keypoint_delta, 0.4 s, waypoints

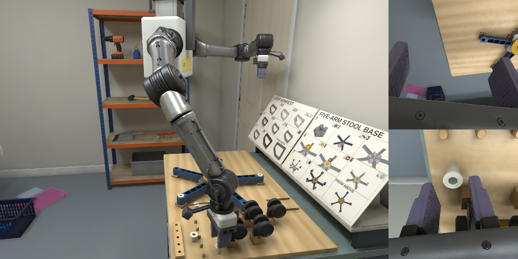R 82 513 589, 0 100 0, -32 0 95, 36. L 362 94 1327, 0 100 0, -20 0 -98, 94. Base. Camera 1406, 0 29 96, 100 -1 0

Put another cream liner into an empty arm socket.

R500522500 L500500500 B500500500
